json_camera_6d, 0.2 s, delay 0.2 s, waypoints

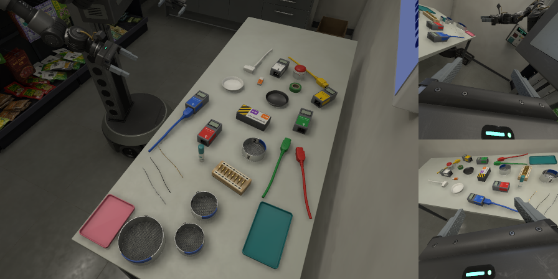R -319 -297 1082, 86 39 32, -9 74 -67, 110. L -222 -733 1506, -33 77 -54, -90 -42 -5, 110. Base. Camera 944, 0 -63 -78
{"right": {"position": [-0.319, -0.297, 1.082], "rotation": [0.499, -0.544, -0.674, -0.092, 0.740, -0.666], "gripper": 0.110}, "left": {"position": [-0.222, -0.733, 1.506], "rotation": [0.263, -0.471, -0.842, -0.905, -0.423, -0.046], "gripper": 0.110}, "base": [0.000, 0.000, 0.000]}

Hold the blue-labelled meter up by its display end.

{"right": {"position": [-0.319, -0.296, 1.082], "rotation": [0.499, -0.544, -0.675, -0.092, 0.741, -0.665], "gripper": 0.110}, "left": {"position": [-0.222, -0.732, 1.505], "rotation": [0.264, -0.470, -0.842, -0.904, -0.424, -0.047], "gripper": 0.110}, "base": [0.041, -0.004, -0.192]}
